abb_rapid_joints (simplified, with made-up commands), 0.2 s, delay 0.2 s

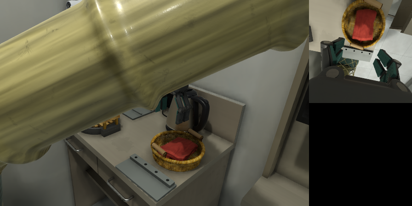R joints 126 36 56 113 114 71 -118, 665 -110 199, -1 0 -100, 3 -100 0, 90. Torso joints 545. Base. Camera 203 -564 528, 59 69 -42, 77 -63 5
MoveAbsJ [126.4,36.2,56.0,112.9,114.0,70.9,-117.8], v10, fine, tool0;
g_MoveTo 90.0;
Set_torso [544.9];
Set_base [0.0,0.0,0.0];

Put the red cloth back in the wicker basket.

Stop;
